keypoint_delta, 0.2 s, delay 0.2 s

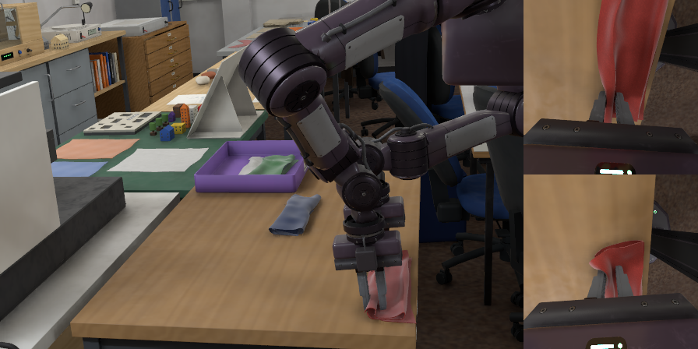R 191 605 1375, 10 99 -2, 98 -10 -20, 16. L 154 605 1201, 10 99 -2, 98 -10 -19, 16. Base. Camera 618, -2 29 96, 100 7 0

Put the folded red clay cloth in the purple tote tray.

R504501499510500499496501502 L502500499497501501508500499 B500500500
